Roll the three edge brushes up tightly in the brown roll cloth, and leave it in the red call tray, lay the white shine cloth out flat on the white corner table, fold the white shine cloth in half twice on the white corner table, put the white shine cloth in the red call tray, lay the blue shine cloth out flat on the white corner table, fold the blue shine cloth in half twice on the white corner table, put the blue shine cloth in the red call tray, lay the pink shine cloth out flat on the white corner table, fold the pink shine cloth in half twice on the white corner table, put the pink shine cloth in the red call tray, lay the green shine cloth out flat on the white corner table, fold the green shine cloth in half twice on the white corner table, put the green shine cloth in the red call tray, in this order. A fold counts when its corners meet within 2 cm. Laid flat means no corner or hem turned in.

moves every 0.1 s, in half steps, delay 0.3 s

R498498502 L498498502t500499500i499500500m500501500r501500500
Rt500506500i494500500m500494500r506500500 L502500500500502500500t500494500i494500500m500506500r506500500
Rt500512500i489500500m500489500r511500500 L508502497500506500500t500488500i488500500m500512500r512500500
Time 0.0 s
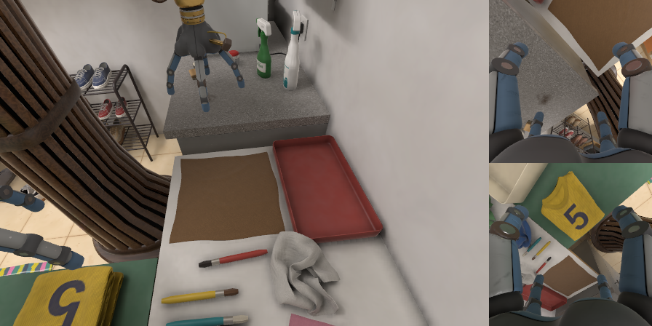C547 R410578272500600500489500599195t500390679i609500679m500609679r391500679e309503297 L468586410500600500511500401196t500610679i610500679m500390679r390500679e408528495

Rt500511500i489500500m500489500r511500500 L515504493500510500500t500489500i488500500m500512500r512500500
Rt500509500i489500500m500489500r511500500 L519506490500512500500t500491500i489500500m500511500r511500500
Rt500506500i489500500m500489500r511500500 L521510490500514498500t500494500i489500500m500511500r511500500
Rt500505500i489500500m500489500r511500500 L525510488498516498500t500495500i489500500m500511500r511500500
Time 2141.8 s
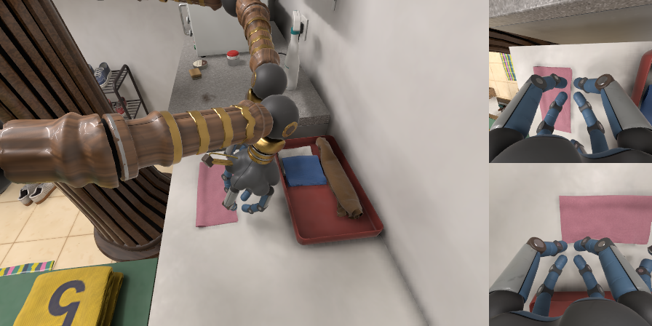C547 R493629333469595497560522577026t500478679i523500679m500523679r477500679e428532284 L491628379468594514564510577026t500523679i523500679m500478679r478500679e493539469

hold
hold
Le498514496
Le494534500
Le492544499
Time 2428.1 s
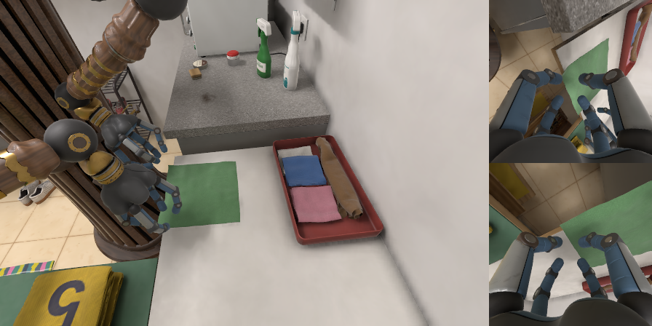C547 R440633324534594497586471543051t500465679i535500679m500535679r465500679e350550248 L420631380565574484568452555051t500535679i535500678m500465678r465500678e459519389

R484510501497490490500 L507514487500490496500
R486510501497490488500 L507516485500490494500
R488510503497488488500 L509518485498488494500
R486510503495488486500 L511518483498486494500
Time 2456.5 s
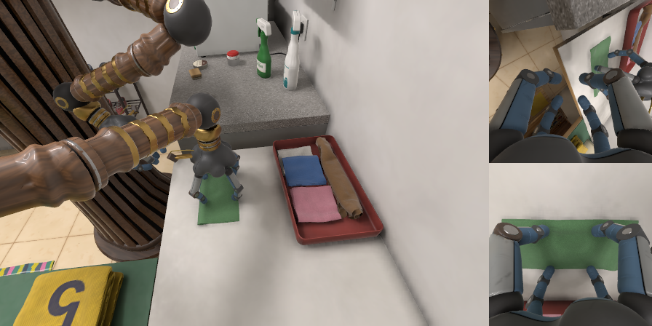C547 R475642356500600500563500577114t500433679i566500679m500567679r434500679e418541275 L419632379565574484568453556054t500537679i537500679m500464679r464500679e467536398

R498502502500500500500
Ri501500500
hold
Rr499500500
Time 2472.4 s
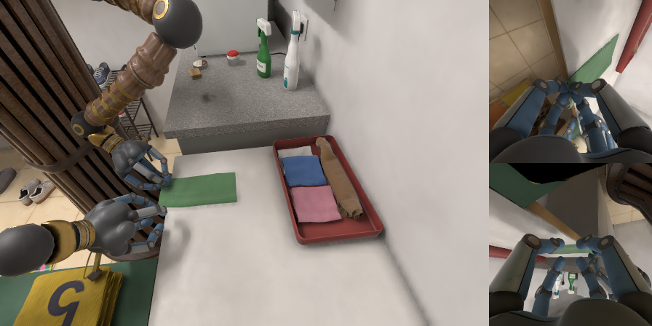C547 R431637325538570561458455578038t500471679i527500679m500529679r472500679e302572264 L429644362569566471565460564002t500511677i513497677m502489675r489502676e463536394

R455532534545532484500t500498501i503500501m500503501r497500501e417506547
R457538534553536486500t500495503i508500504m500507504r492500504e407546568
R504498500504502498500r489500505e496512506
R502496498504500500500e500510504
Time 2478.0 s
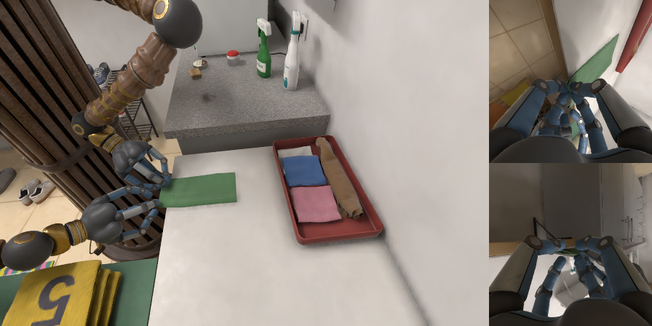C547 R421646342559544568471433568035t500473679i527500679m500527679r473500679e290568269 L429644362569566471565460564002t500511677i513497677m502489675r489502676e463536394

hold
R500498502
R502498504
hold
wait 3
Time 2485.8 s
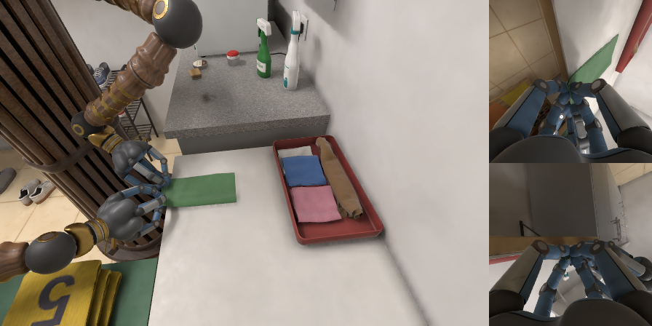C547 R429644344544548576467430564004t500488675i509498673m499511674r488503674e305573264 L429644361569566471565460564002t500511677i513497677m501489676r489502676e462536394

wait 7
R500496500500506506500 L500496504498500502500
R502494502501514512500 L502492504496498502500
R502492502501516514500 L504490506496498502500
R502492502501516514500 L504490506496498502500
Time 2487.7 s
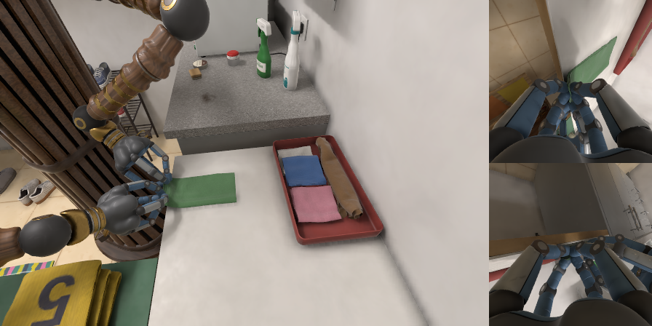C547 R432641345549556567498424565004t500488675i509498673m500511674r488503674e314556253 L431640362567568469565467568002t500511677i514497677m501489675r489502676e467533398

R504490504501516514500e502502500 L502490506494498502500
R504492504503514514500r520497487 L502490506496498502500
R502494500501510508500
Rt500513492
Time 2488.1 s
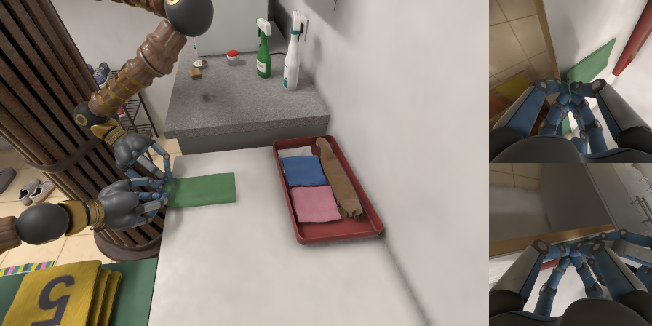C547 R432639345551561561514424563004t500488675i509498673m500511674r488503674e318551251 L432639362565569468565471570002t500511677i513497677m501489675r489501676e469532401

hold
hold
Le505508508
Le512526521
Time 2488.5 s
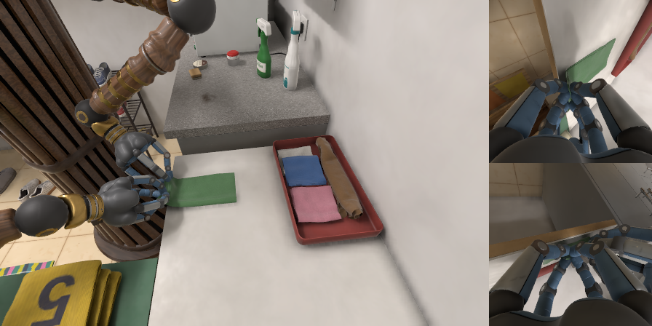C547 R433638345551563559522424562004t500488675i509498673m500511674r489503675e316554252 L432638362565569468565472571002t500511677i513497677m501489675r489501676e470531402

Le521536532
Le519538533
hold
hold
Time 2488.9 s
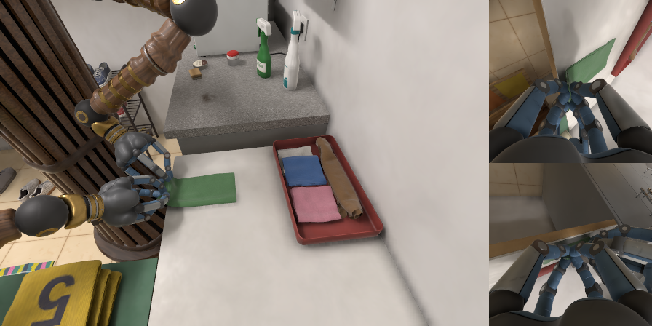C547 R433638345551563559522424562004t500488675i509498673m500511674r489503675e316554252 L432638362565569468565472571002t500511677i513497677m501489675r489501676e472536406

hold
L498498504
hold
hold
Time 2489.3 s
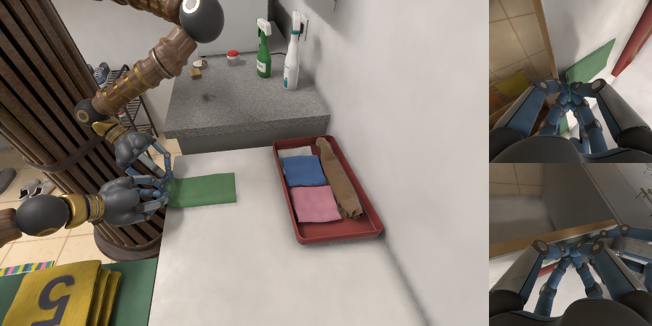C547 R433638345551563559522424562004t500488675i509498673m500511674r489503675e316554252 L432638362565569468565472571002t500511677i513497677m501489675r489501676e473538408

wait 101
R508492501500500504500 L506492506500498506500
R516484501499502510500 L514484505499498510500
R518482501497502512500r520497487 L521480506499500512500
R518482503499500512500 L519480507499500512500
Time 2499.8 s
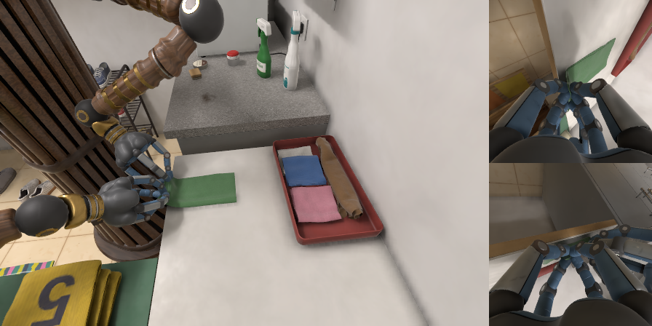C547 R433638345551563559522424562004t500487675i509498673m501511674r489503674e318553251 L432638362564569468565473571002t500511677i513497677m501489675r489501676e475538409

R518482503499500512500 L517482507499500514500
R518482501499500512500 L516482505499500514500
R518482501499500512500 L516480505499500512500
R518482501497500514500 L519480507497500512500
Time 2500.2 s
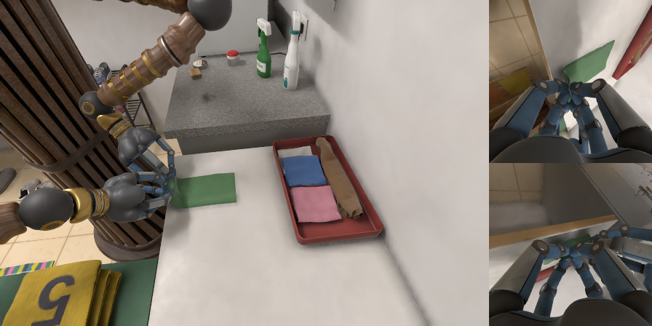C547 R437635345545567559529427562004t500487676i509498673m501511674r489503674e325551249 L436634362558575468566479572002t500511677i513497677m501489675r489501676e481531418

R524480500497500518500 L527478508497500518500
R530476502498502524500 L533476507498500526500
R534474503496502528500 L535474509498500528500e535448606
R534476503496500528500 L535474509496502528500e526448604
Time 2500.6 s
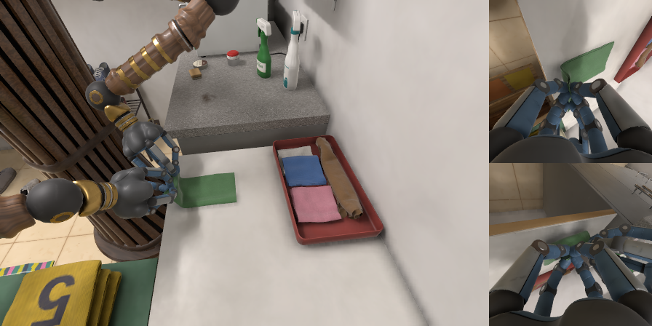C547 R441631345538572558536431563004t500487676i509498673m501511674r489503674e337546247 L440631362550580467568487572002t500511677i513497677m501489675r489501676e487525431

R534478501498500526500 L533478507496502528500
R532482501498500524500 L533480507498500526500
R530486502496500526500 L531484508498500526500
R530488502496500526500 L531486508496500528500
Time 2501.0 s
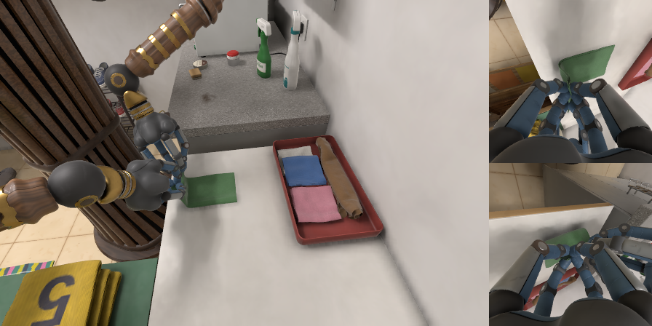C547 R448626346522579557550441563004t500487676i509498673m501510674r489503674e355537246 L447626363533588465569502572002t500511677i513497677m501489675r489501676e492515451

R530486502496500526500 L533486509496500528500
R530488502498500526500 L533486507496500526500
R530496502498500524500 L531494508498502524500
R528508502498500522500 L531506508498502524500e497484536
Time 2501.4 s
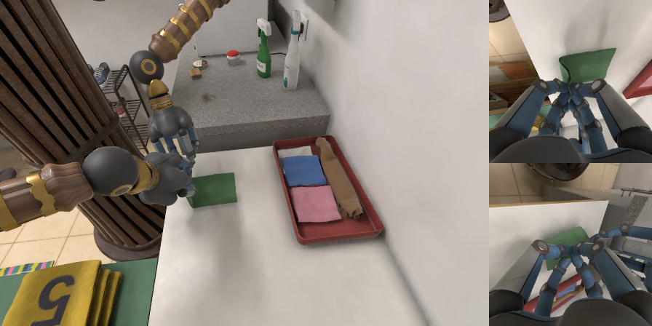C547 R454624347506583555560453564003t500487676i509498673m501510674r489503674e372533249 L453623363515592464567517572002t500511677i513497677m501489675r489501676e493510467

R530512500498500520500e568502527 L533510507498500522500
R530510502496500520500 L533510507498500522500
R530510502496500520500 L533510507498500522500
R530512502498500522500 L533510509498498522500
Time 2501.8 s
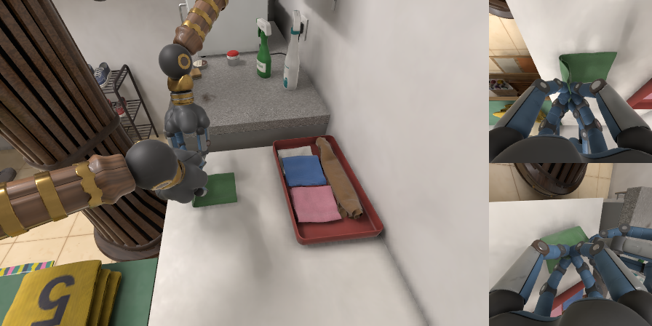C547 R460624347491583555568465564003t500487676i509498673m501510674r489503674e385533253 L460624364498593463564530571002t500511677i513497677m501489675r489501676e493506475

R530512502498500522500 L533510509498498522500
R528510502498498520500 L531510508498500520500
R516506501497498512500 L517506507497500512500e500536524
Re517498511 L504500506498500504500e501514508
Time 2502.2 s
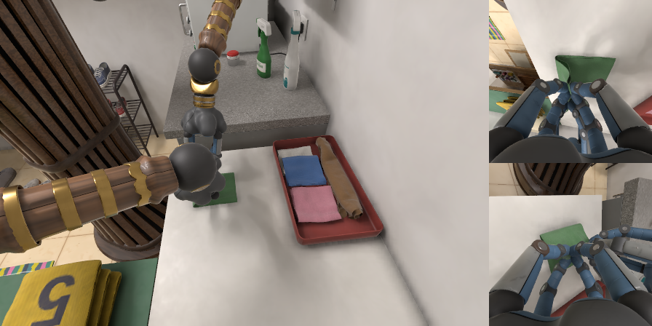C547 R466626347477581554573477565003t500487676i509498673m501510674r489503674e399536260 L466626364484591461557541571002t500511677i513497677m501489675r489501676e493511482

Le500506502
hold
hold
hold
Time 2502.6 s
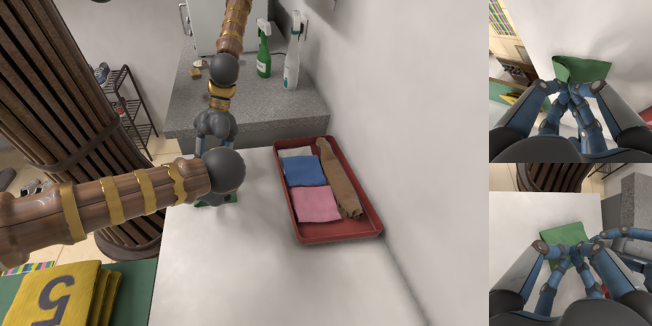C547 R469627348471580553574484566003t500487676i509498673m501510674r489503674e403536263 L469627365476589460554546570002t500511677i513497677m501489675r489501676e493515484

hold
hold
hold
hold
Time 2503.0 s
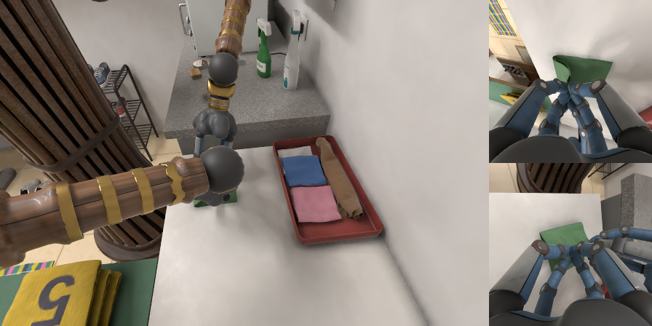C547 R469627348471580553574484566003t500487676i509498673m501510674r489503674e403536263 L469627365477589460554546570002t500511677i513497677m501489675r489501676e493515484

hold
Le500500498
Le501480484
Le500464476
Le498464476
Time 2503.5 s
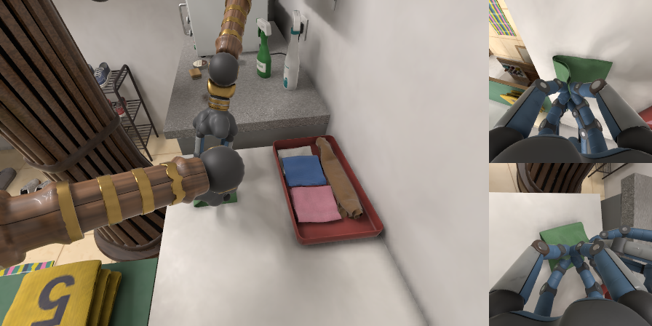C547 R469627348471580553574484566003t500487676i509498673m501510674r489503674e403536263 L469627365477589460554546570002t500511677i513497677m501489675r489501676e493514484

hold
hold
hold
hold
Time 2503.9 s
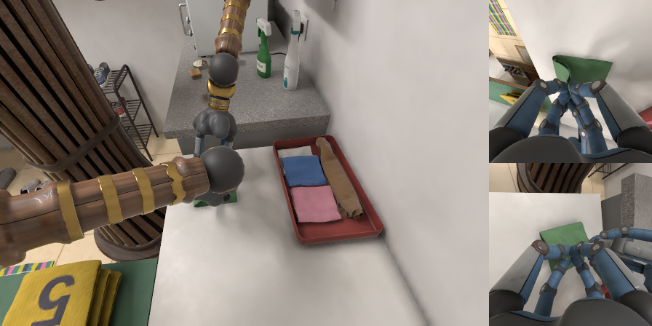C547 R469627348471580553574484566003t500487676i509498673m501510674r489503674e403536263 L469627364477589460554546570002t500511677i513497677m501489675r489501676e493507479

hold
Le503532518
Le503552532
Le501562534
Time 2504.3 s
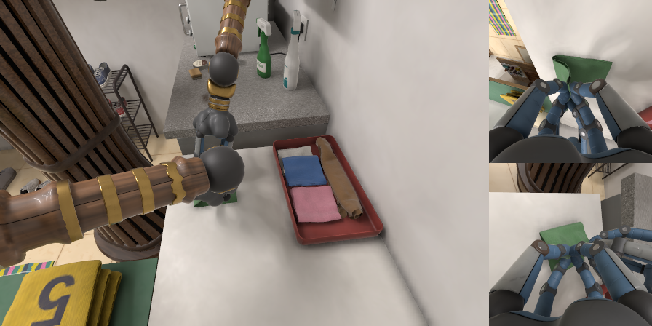C547 R469627348471580553574484566003t500487676i509498673m501510674r489503674e403536263 L469627365477589460554546570002t500511677i513497677m501489675r489501676e492507479

Le500560528
Le500558530
Le498552520
hold
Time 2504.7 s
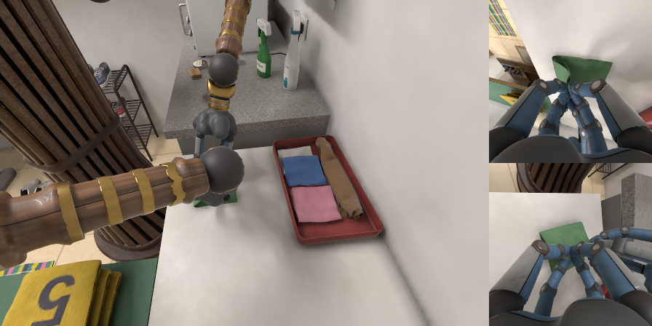C547 R469627348471580553574484566003t500487676i509498673m501510674r489503674e403536263 L469627365477589460554546570002t500511677i513497677m501489675r489501676e493517486

hold
hold
hold
hold
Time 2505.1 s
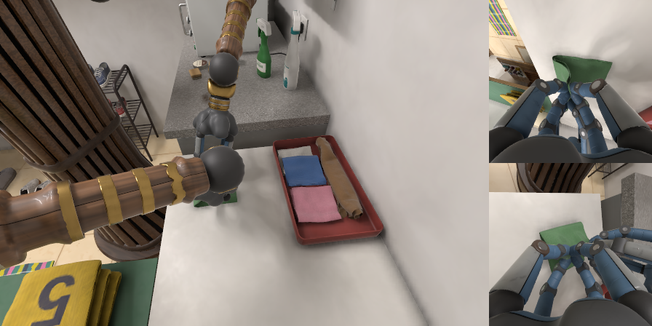C547 R469627348471580553574484566003t500487676i509498673m501510674r489503674e403536263 L469627365477589460554546570002t500511677i513497677m501489675r489501676e493523488

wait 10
R504506500498500504500 L506506506500500504500
R512512499499500508500 L512512505499500510500
R520520500497500512500 L521518506499500514500
R522522500497500516500 L525520508499500516500
R524524500497500516500e548518542 L525522508499500516500
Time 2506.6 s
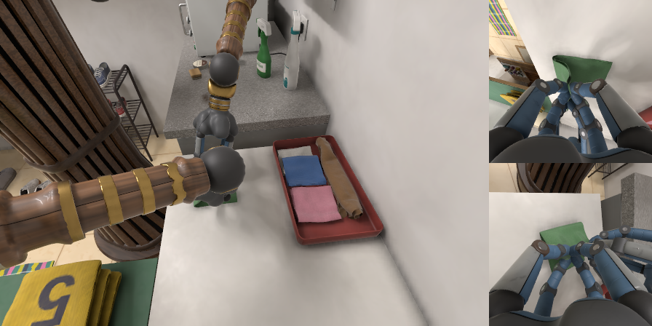C547 R470628348469579552574485566003t500487676i509498673m501510674r489503674e406538265 L470628365475588460553547570002t500511677i513497677m501489675r489501676e492527489

R522522500497500514500e546516543 L523522506499500514500
R516518499497500512500e537516537 L519518507499500512500
R510514499497500508500 L515512507499500510500
R506508498498500504500 L508506505
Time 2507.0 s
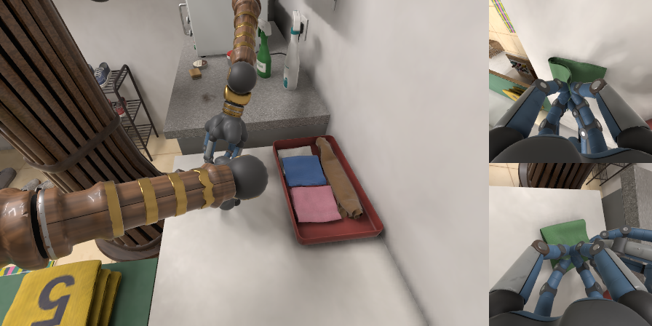C547 R475633348461576552575494566003t500487676i509498673m502510674r489503674e415541273 L475633365464584460547554570002t500511677i513497677m501489675r489501676e491537491

hold
hold
hold
hold
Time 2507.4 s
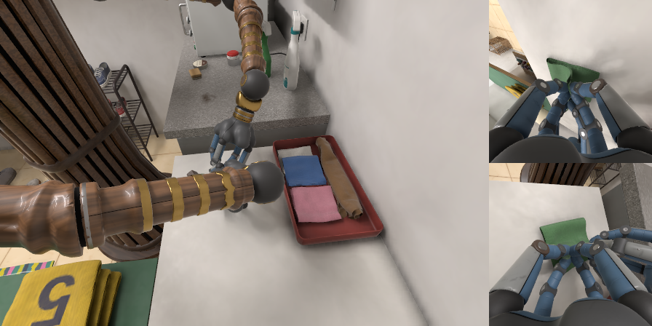C547 R477635348456574552576499566003t500487676i509498673m502510674r489503674e418543276 L477635365459582459544557569002t500511677i513497677m501489675r489501676e490542491

hold
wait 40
Le503490492
Le507476485
hold
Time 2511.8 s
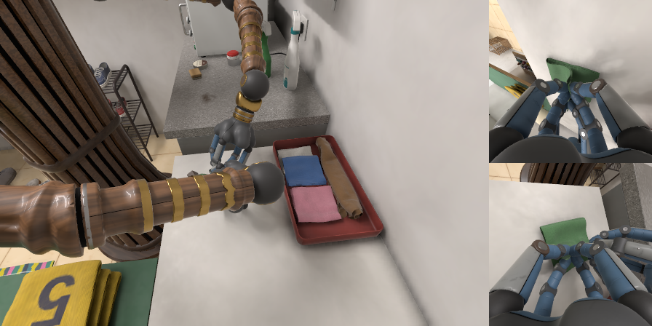C547 R477635348457574551575499566003t500487676i509498673m502510674r489503674e418543276 L477635365460582459544557569002t500511677i513497677m501489675r489501676e490542491

hold
hold
hold
hold
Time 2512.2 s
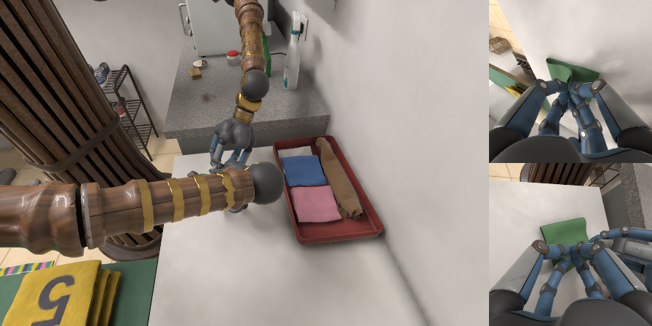C547 R477635348457574551575499566003t500487676i509498673m502510674r489503674e418543276 L477635365459582459544557569002t500511677i513497677m501489675r489501676e491538490

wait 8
R502504498498500502500 L504500504
R506508498 L508504505500500502500
R510512499498500502500 L510510505500500504500
R514514499498500504500 L512512505
R514514497498498504500 L512510505500498502500
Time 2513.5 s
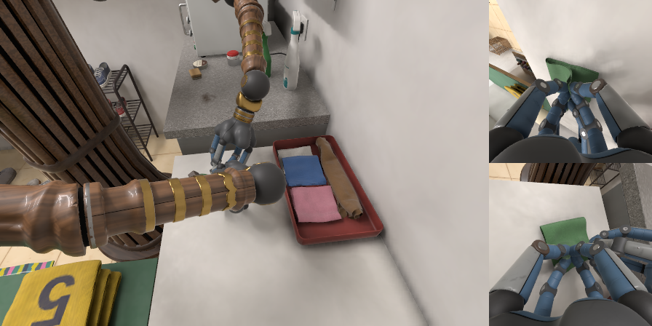C547 R478636349456574551576500566003t500487676i509498673m502510674r489503674e419544277 L478636365459582459544557569002t500511677i513497677m501489675r489501676e491539490

R512512499498498502500 L512510505500498504500
R510510499498500502500 L512510505e498516494
R510510497498500502500 L510508505500500502500e498512496
R508508497498500502500 L508506505500500502500e498514496
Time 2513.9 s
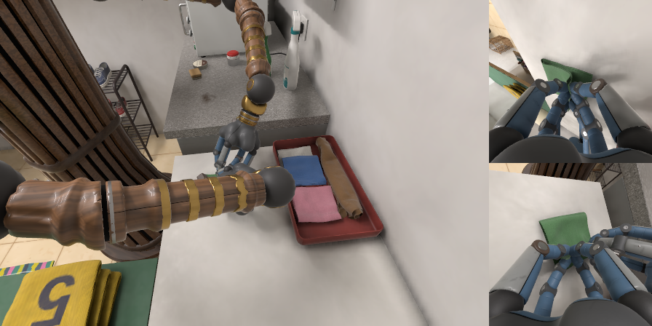C547 R482639349454573551575502566003t500487676i509498673m502510674r489503674e423547282 L481639365457580459542558570002t500511677i513497677m501489675r489501676e490543490

R504506498 L506506506500500502500e498514496
R502504498 Le500508494
hold
L500498504
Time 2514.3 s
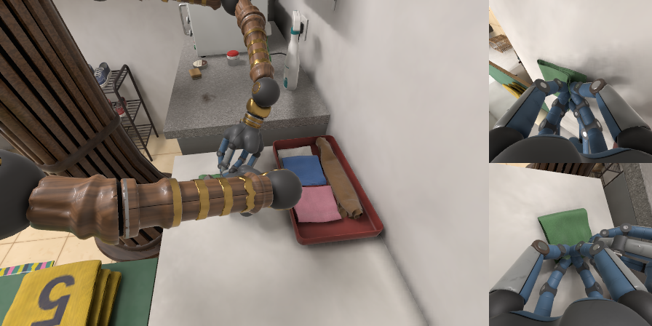C547 R484641349452572551575503566003t500487676i509498673m502510674r489503674e425548285 L483640366456579459541559570002t500511677i513497677m501489675r489501676e490545489

hold
R498500496 Li476503484m499522485
R498494494i484502489r519497488 L500494504t500489493i482503489m499516490r517499490
R499490492t500512492i484502490m498483489r518497488 L500490506t500500499i495503497m499502498r503499498
R497490490t500507495i490502494m498490493r512497492 L499490508500502500500t500510502i507503502m499490503r491499502
R495492490t500498500i503502501m498502501r499497500 L497492508t500511502i509503502m499489503r490499502
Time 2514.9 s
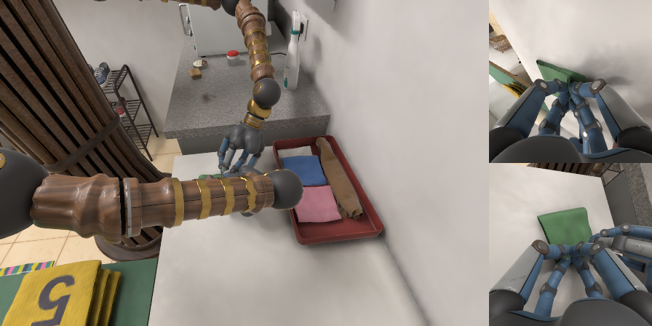C547 R484641349452572551575503566003t500487676i509498673m502510674r489503674e425548285 L483641366456579459541559570002t500511677i513497677m501489675r489501676e490545489

R496494494t500492503i511502505m499510505r490497504 L496494506t500511502i510503503m499489503r489499502
R496494498t500491503i513502506m499512505r489497504 L496494502t500504501i505501502m499495502r495499502
R498496498t500493503i511501505r490498504 L498496502i501500500m500499500
R500500498t500497501i505500502r496499502 Lt500499500r501500500
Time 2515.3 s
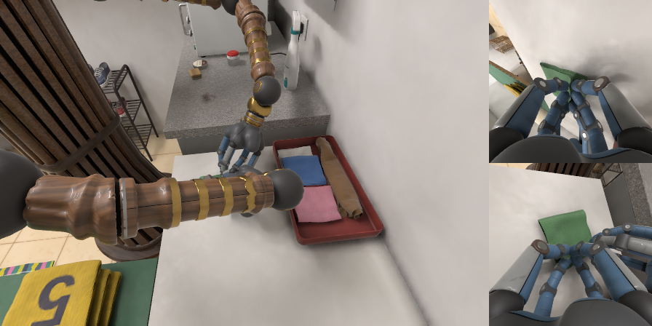C547 R484639347453572550575504566006t500485676i510498674m501511674r488503675e424547284 L483639367455579459541559569021t500520678i519500678m501480678r481500678e490544490

R502500500500500498500i501500500m500501500 L502500502500500496500t500499500
R504500502500500496500t500501500 L504500502500500494500m500501500
R508498501501500492500e504496504 L506500502499500492500
R510498501501500488500 L508500501501500488500
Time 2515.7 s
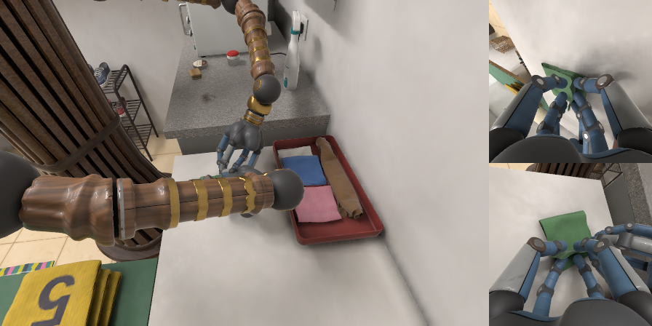C547 R484639347453572550575504566025t500478679i522500679m500522679r478500679e424547284 L483639367455580459542559569026t500523679i522500679m500478679r478500679e490544490

R510498501501500486500 L510498503501500486500
R510498501501500486500 L512498503501500486500e506470494
R514498499501500486500 L512498503501500486500e505472492
R514498501501500486500 L512496501501498486500
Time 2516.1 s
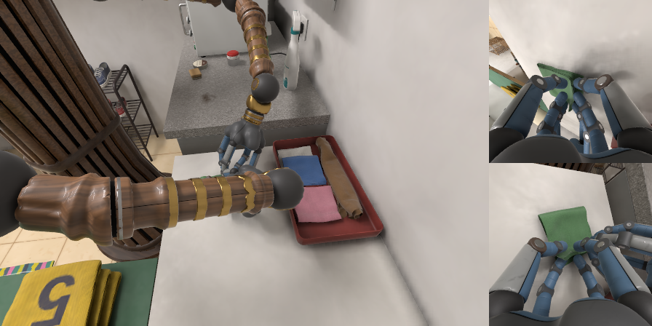C547 R487639347458575551575498566024t500479679i522500679m500522678r478500679e423545282 L485639367461583459546555569024t500522679i522500679m500478679r478500679e491540491

R512498501501500488500 L512498503501500488500
R514498501501500490500 L512498503501500490500
R514498501501500490500 L514500503501500490500
R514500501501500490500 L514500503501500490500
